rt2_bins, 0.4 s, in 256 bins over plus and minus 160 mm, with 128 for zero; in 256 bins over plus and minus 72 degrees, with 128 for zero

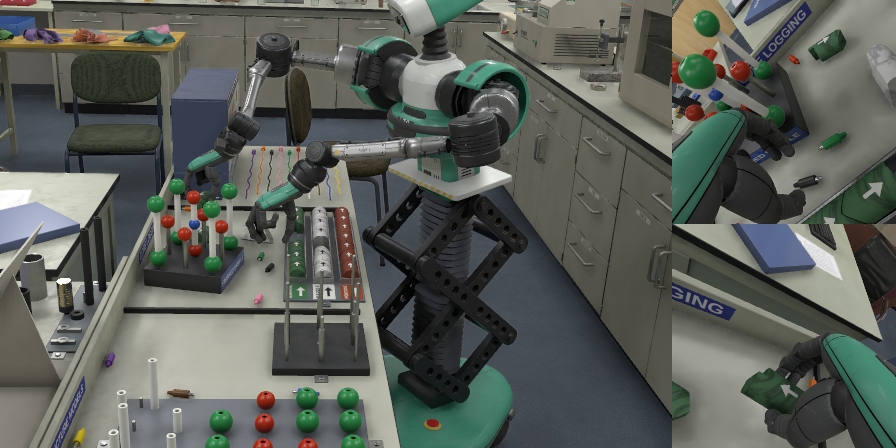R 570 -234 870, 1 1 -100, 67 -75 0, 31, tips 15 26 124, 23 72 125, 6 72 125, -10 43 56, -22 42 51. L 541 82 875, 4 5 -100, -80 60 0, 38, tips 15 -21 124, 24 -71 125, 6 -77 125, -10 -40 66, -21 -39 59. Base. Camera 1365 1590 1562, -51 -78 -36, -84 54 3

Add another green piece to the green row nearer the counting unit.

0 108 155 129 128 128 77 213 127 128 128 128 128 128 128 127 128 128 128 128 128 128 128 136 129 115 130 127 106 182 128 124 127 128 131 128 128 132 127 128 128 128 128 128 128 128 128 128
